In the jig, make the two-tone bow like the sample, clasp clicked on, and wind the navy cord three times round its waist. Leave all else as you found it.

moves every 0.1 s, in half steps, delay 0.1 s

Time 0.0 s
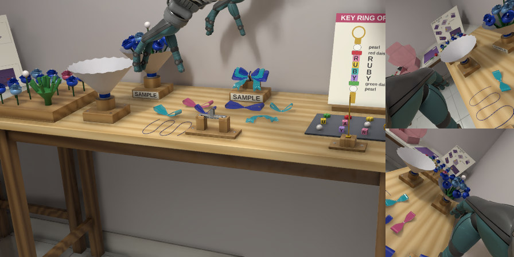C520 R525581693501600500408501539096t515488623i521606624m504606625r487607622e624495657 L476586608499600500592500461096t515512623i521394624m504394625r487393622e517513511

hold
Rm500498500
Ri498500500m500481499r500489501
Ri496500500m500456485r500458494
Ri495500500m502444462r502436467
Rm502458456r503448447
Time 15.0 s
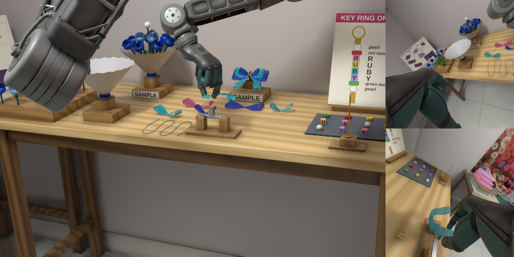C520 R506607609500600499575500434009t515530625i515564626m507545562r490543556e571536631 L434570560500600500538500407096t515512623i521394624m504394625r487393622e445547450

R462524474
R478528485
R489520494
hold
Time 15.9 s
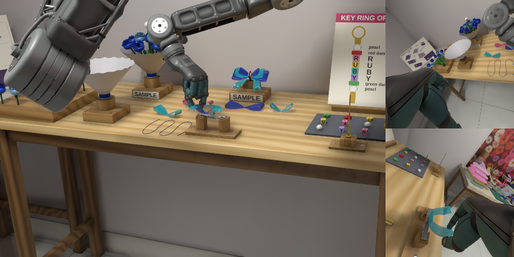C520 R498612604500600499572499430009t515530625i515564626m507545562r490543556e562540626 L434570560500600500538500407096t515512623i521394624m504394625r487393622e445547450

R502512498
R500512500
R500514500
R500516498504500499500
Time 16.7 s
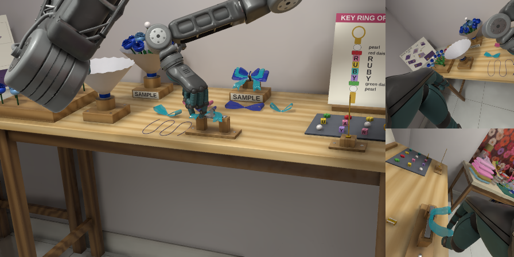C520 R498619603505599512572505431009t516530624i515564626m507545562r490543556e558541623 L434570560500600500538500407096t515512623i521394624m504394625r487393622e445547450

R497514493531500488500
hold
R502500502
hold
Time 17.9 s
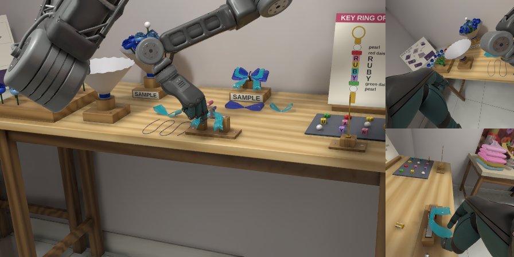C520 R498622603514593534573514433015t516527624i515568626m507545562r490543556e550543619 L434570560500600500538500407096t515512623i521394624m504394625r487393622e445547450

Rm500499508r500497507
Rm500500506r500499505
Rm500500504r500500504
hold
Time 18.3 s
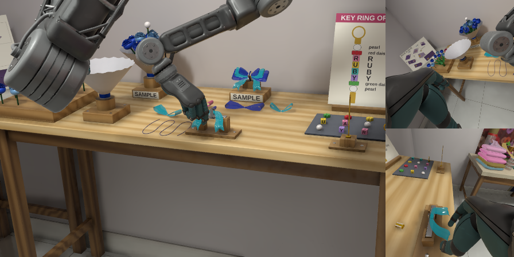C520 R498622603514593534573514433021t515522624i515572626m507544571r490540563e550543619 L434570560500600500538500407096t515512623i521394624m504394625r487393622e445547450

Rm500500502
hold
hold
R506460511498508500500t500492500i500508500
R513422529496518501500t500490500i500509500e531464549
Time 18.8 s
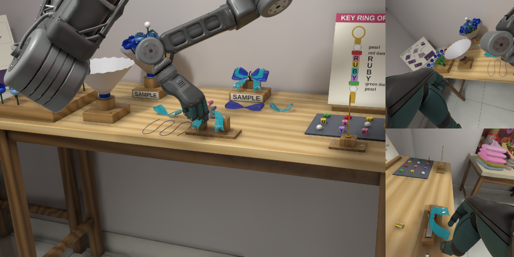C520 R498621603514593534573514433022t515522624i515572626m507544574r490540566e550543619 L434570560500600500538500407096t515512623i521394624m504394625r487393622e445547450

R523422560491532504500e551450563
R532446582488544508500t500496500e571458555
R542474596486550509500e582472541
R545494603488550510500e578478530
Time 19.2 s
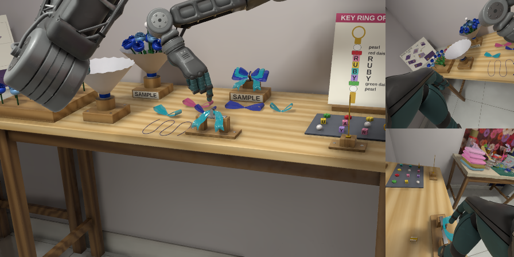C520 R504607616517596524552512415035t515512624i515581626m507544574r490540566e561535630 L434570560500600500538500407096t515512623i521394624m504394625r487393622e445547450

R544508605489550512500
R543520602491550515500
R543532599493550515500
R544538597495550515500
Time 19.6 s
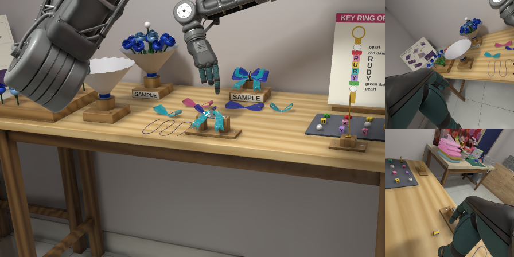C520 R512608635515598511521508403036t515512624i515581626m507544574r490540566e576531634 L434570560500600500538500407096t515512623i521394624m504394625r487393622e445547450

R543540599495550515500
R543540599495550515500
R544542597497550516500
R541538588497546514500
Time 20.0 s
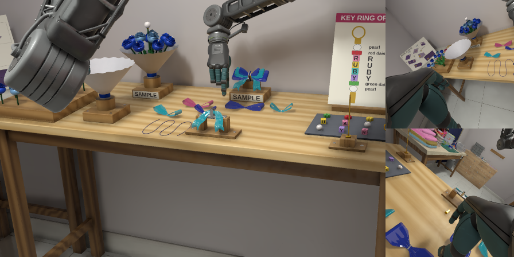C520 R522618658505600501478502402036t515512624i515581626m507544574r490540566e583531634 L434570560500600500538500407096t515512623i521394624m504394625r487393622e445547450

R526524554498530508500
R508508520
hold
hold
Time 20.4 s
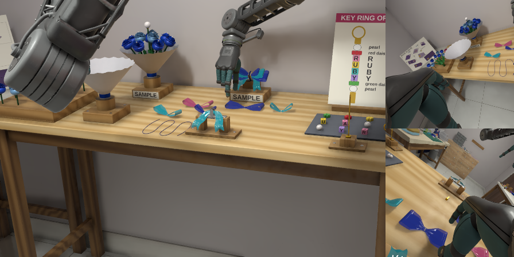C520 R526622668500600500461500408036t515512624i515581626m507544574r490540566e582532633 L434570560500600500538500407096t515512623i521394624m504394625r487393622e445547450

R499520496
R495538493
R496540491
R497530495
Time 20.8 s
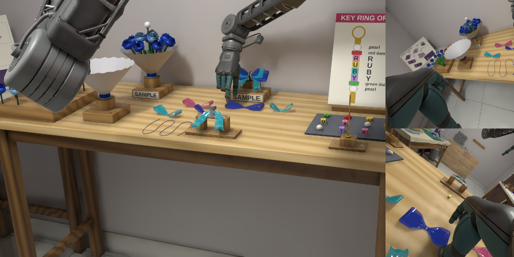C520 R526627667500600500461500408036t515512624i515581626m507544574r490540566e580534632 L434570560500600500538500407096t515512623i521394624m504394625r487393622e445547450

R500522500
R500518500
R500512500
hold
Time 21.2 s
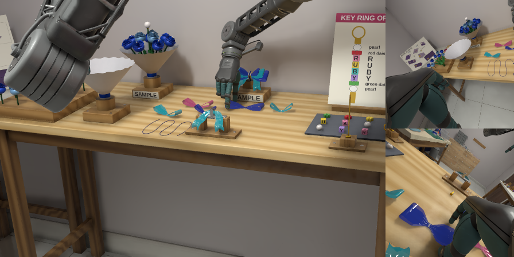C520 R526632667500600500461500408036t515512624i515581626m507544574r490540566e575536631 L434570560500600500538500407096t515512623i521394624m504394625r487393622e445547450

hold
hold
Rt500506500i500495500
hold
Rt500506500i500495500
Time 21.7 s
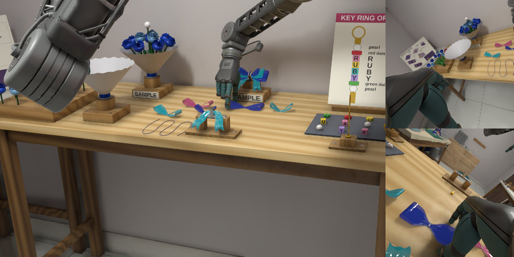C520 R526632667500600500461500408032t515514624i515579626m507544574r490540566e574536630 L434570560500600500538500407096t515512623i521394624m504394625r487393622e445547450

Rt500504500i500494500
Rt500504500i500494500
Rt500504500i500494500
Rt500504500i500494500
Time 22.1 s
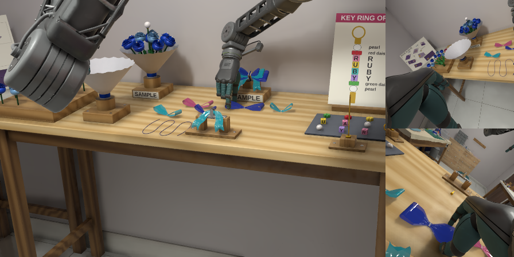C520 R526632667500600500461500408023t515520624i515572626m507544574r490540566e574536630 L434570560500600500538500407096t515512623i521394624m504394625r487393622e445547450

Rt500501500i500497500
Rt500505499i500493498m500500499r500500499
Rt500507499i501492498m500500497r500500497
Rt500510498i501491498
Rm500500497r500500497
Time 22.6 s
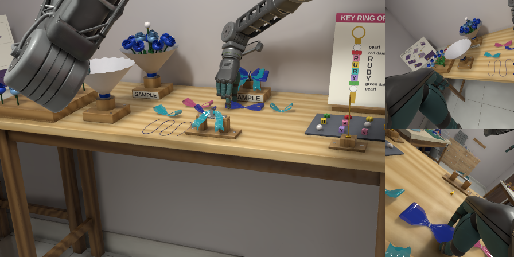C520 R526632667500600500461500408022t515520625i515569625m507544573r490540565e574536630 L434570560500600500538500407096t515512623i521394624m504394625r487393622e445547450

Rm500500497r500500497
Rt501508499m500500497
Rm500500497r500500497
hold
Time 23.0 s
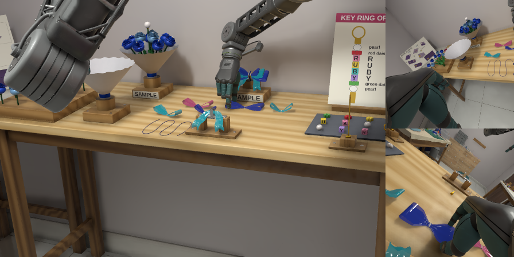C520 R526632667500600500461500408021t515521624i515570626m507544569r490540561e574536630 L434570560500600500538500407096t515512623i521394624m504394625r487393622e445547450

Rm500500497r500501498
hold
R500500502
Rm500501498r500501499
hold
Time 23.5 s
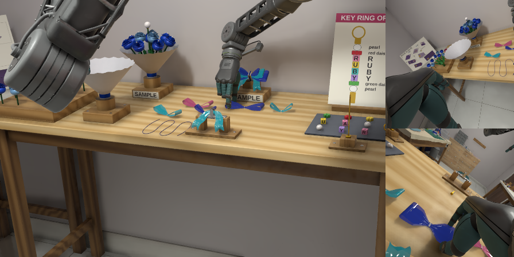C520 R526632667500600500461500408021t515521624i515569626m507544566r490541558e574536630 L434570560500600500538500407096t515512623i521394624m504394625r487393622e445547450

hold
R500492500
R500482500
R502470500
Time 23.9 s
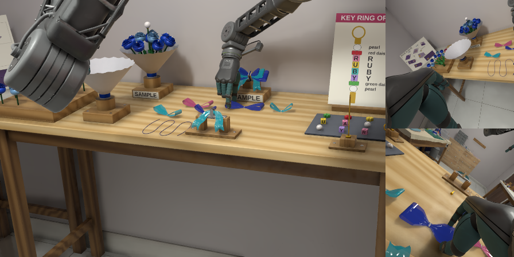C520 R526632667500600500461500408022t515521624i515569626m507545564r490542557e574536631 L434570560500600500538500407096t515512623i521394624m504394625r487393622e445547450

R500462500
R500454500
R500452500
R500468500
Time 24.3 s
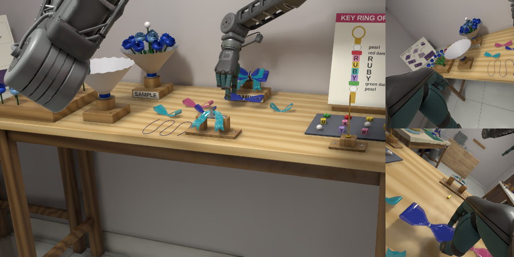C520 R526624667500600500461500408022t515521624i515569626m507545564r490542557e582534632 L434570560500600500538500407096t515512623i521394624m504394625r487393622e445547450

R500488500
hold
hold
R482484468500500502500
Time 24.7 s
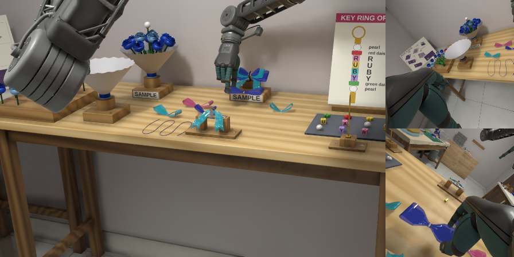C520 R526620667500600500461500408022t515521624i515569626m507545564r490542557e585532633 L434570560500600500538500407096t515512623i521394624m504394625r487393622e445547450

R464466434
R462458417e549484500
R462458417498502500500
R459460418
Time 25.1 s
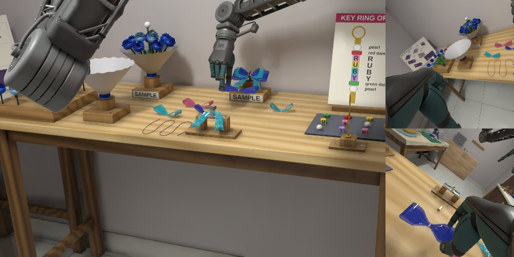C520 R520614656500600500461500408022t515521624i515569626m507545564r490542557e592531633 L434570560500600500538500407096t515512623i521394624m504394625r487393622e445547450

R459464418
R460474416
R458486416500502502500
R457496412
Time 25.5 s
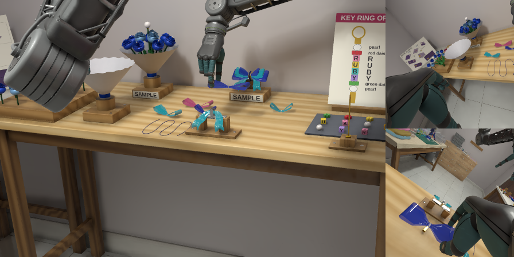C520 R512606638500600500460500408022t515521624i515569626m507545564r490542557e596530632 L434570560500600500538500407096t515512623i521394624m504394625r487393622e445547450

R458502414498502500500
R464508427e481516494
R471516443
R479524461500500502500
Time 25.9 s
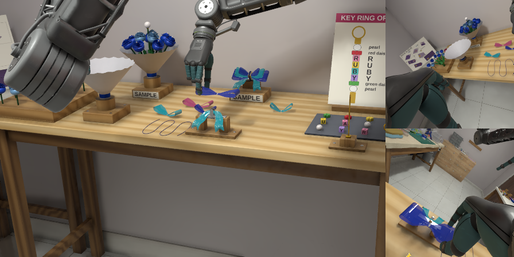C520 R503607620500600499459500409022t515521624i515569626m507545564r490542557e593533630 L434570560500600500538500407096t515512623i521394624m504394625r487393622e445547450

R489530473
R495520487
hold
hold
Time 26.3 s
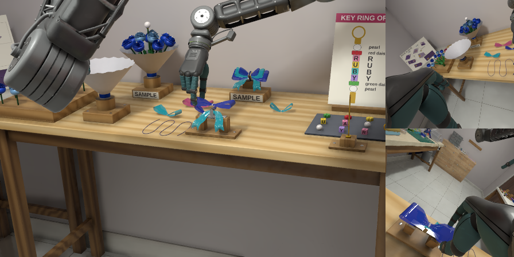C520 R500612614500600499459499409022t515521624i515569626m507545564r490542557e591537628 L434570560500600500538500407096t515512623i521394624m504394625r487393622e445547450

hold
R500504498500500498500
R498510498
R498510498
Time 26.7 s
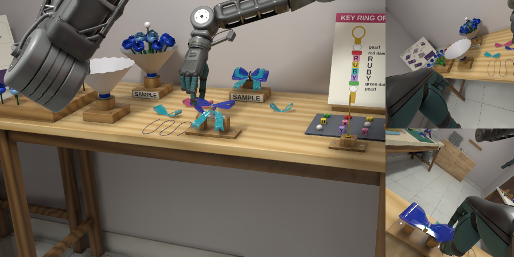C520 R500612614500600499459499409022t515521624i515569626m507545564r490542557e590537628 L434570560500600500538500407096t515512623i521394624m504394625r487393622e445547450

R498510498
R500512500
R500514500
R500516500
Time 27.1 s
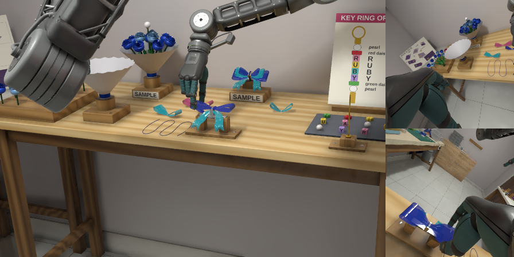C520 R499614614500600499459500409022t515521624i515569626m507545564r490542557e589538628 L434570560500600500538500407096t515512623i521394624m504394625r487393622e445547450

R500516500
R500510500
hold
hold
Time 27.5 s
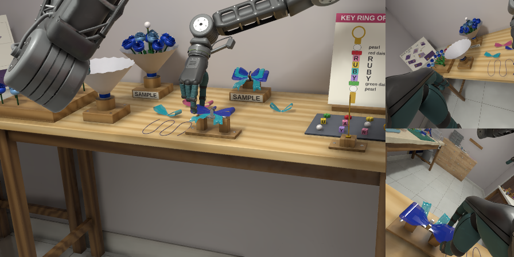C520 R499617614501600499459500409022t515521624i515569626m507545564r490542557e589539627 L434570560500600500538500407096t515512623i521394624m504394625r487393622e445547450

hold
Rt500506499i500494499
Rt500502500i500498500
Rt500499500i500501500
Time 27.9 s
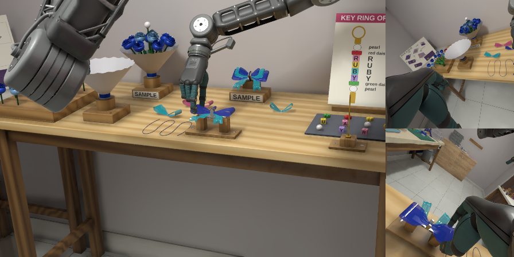C520 R499617614500600499459500409022t515521624i515569626m507545564r490542557e589539627 L434570560500600500538500407096t515512623i521394624m504394625r487393622e445547450

Rt500496500i501503500
Rt500495500i500506500m500500501
Rt500492500i500509500m500499505r500499504
Rt500497500i500507500m500500506r500499505
